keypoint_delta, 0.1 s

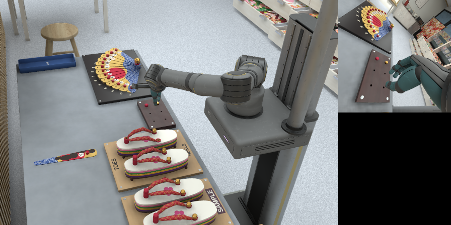R -11 875 1252, 0 100 3, 15 -3 99, 19, tips 12 24 104, 20 55 105, 5 55 105. Base. Camera 984, 3 60 80, 100 -5 0

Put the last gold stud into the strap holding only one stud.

R503502574496500496504500504t500500500i500500500m500500500
